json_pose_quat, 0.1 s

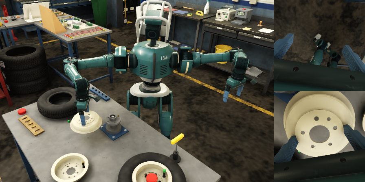R 438 -399 159, 0 0 -100, 100 0 0, 103. L 373 428 245, 0 0 -100, 52 -85 0, 110. Base. Camera 1402 -141 922, -85 2 -53, 2 100 1
{"right": {"position": [0.438, -0.399, 0.159], "rotation": [0.001, -0.708, -0.706, 0.002], "gripper": 0.103}, "left": {"position": [0.373, 0.428, 0.245], "rotation": [0.001, -0.963, -0.271, 0.000], "gripper": 0.110}, "base": [0.000, 0.000, 0.000]}

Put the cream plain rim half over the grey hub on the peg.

{"right": {"position": [0.418, -0.353, 0.173], "rotation": [0.001, -0.538, -0.843, 0.001], "gripper": 0.093}}
